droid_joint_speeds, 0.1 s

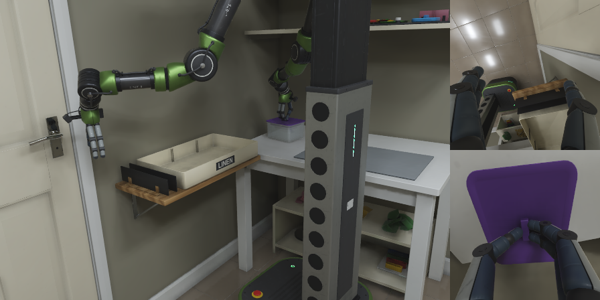R joints 31 19 51 -43 -58 -97, 480 -532 118, 0 0 -100, 7 100 0, 7, tips 0 -12 144, 12 13 146, -12 12 146. L joints 55 21 68 40 -77 103, 450 624 235, 2 1 -100, 96 -29 2, 126, tips 0 75 145, 12 -74 147, -12 -74 147. Torso joints 842. Base. Camera -740 1198 598, 67 -68 -30, -72 -69 -4

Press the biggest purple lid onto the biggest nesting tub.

[0.00, -0.02, 0.07, 0.02, -0.03, -0.04, 0.92, 0.000, -0.011, 0.000, 0.000, 0.031, 0.000, 0.000, 0.031, 0.000, 0.00, 0.00, 0.00, 0.00, 0.00, 0.00, 0.00, 0.000, 0.000, 0.000, 0.000, 0.000, 0.000, 0.000, 0.000, 0.000, 0.000, 0.000, 0.000, 0.00]
